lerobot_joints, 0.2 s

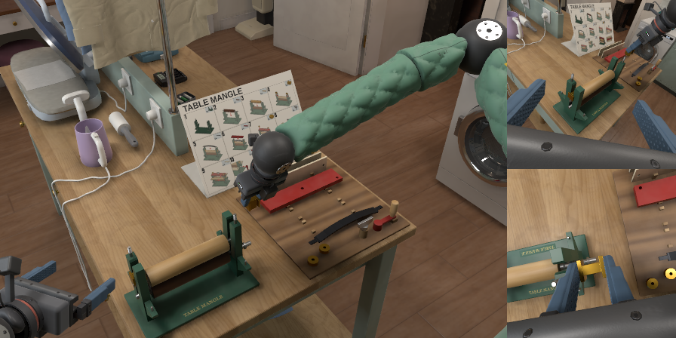R joints 121 24 -113 113 -94 70 92, 733 33 243, 42 -2 -91, -5 -100 0, 31. L joints -45 83 62 119 -47 49 -41, 630 470 365, 53 -76 -37, -82 -58 0, 110. Torso joints 686. Base. Camera 1 536 1032, 65 -45 -62, -58 -81 -1
{"right_j1.pos": 120.6, "right_j2.pos": 23.9, "right_j3.pos": -113.1, "right_j4.pos": 113.0, "right_j5.pos": -93.8, "right_j6.pos": 70.0, "right_j7.pos": 91.6, "right_grip.pos": 28, "left_j1.pos": -45.3, "left_j2.pos": 82.9, "left_j3.pos": 62.3, "left_j4.pos": 119.2, "left_j5.pos": -47.3, "left_j6.pos": 49.1, "left_j7.pos": -40.6, "left_grip.pos": 100, "t1.pos": 686.4, "forward.pos": 0.0, "left.pos": 0.0, "turn_left.pos": 0.0}

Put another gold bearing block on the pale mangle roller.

{"right_j1.pos": 121.4, "right_j2.pos": 20.5, "right_j3.pos": -111.1, "right_j4.pos": 109.1, "right_j5.pos": -90.8, "right_j6.pos": 71.4, "right_j7.pos": 90.5, "right_grip.pos": 19, "left_j1.pos": -45.3, "left_j2.pos": 82.9, "left_j3.pos": 62.3, "left_j4.pos": 119.2, "left_j5.pos": -47.3, "left_j6.pos": 49.1, "left_j7.pos": -40.6, "left_grip.pos": 100, "t1.pos": 686.0, "forward.pos": 0.0, "left.pos": 0.1, "turn_left.pos": 0.0}
